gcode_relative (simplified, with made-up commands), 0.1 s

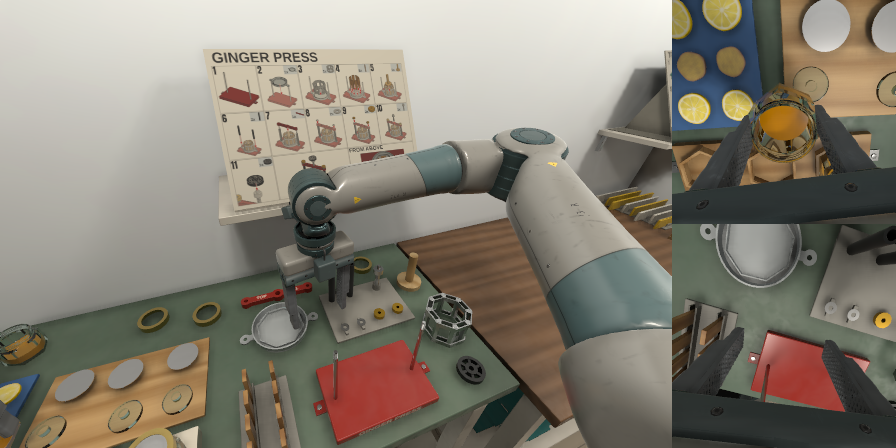R 502 -121 158, 0 0 -100, 15 -99 0, 93. L 493 439 98, 1 0 -100, 8 -100 0, 68. Base. Head -20 32. Camera 140 -28 605, 79 -28 -54, -34 -94 0

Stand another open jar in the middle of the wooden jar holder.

T2 G91 G1 X-18.5 Y4.9 Z-1.9 A-0.4 B0.3 C-0.6 S60.0
